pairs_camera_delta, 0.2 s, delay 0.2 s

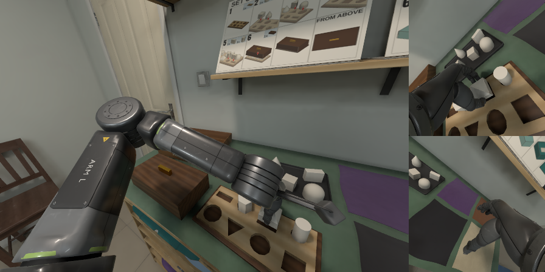R 476 78 62, 10 90 43, 56 -41 72, 96, tips 15 -12 123, 21 106 124, 4 106 125, -13 107 122, -28 104 102. L 187 211 382, 10 89 44, -62 40 -67, 45, tips 15 -16 124, 24 -76 125, 6 -76 125, -10 -42 56, -22 -41 51. Base. Head 34 17. Camera 428, -10 -90 -43

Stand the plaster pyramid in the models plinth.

R: position x=+0 y=+0 z=+0 | L: position x=+1 y=+7 z=+3 grip=-15 thumb thumb_x=+1 thumb_y=-18 thumb_z=-3 index index_x=-1 index_y=+9 index_z=-1 middle middle_x=-1 middle_y=+8 middle_z=-2 ring ring_x=+0 ring_y=+0 ring_z=+0 little little_x=+0 little_y=+0 little_z=+0 | base forward=+0 left=+0 turn_left=+0.0
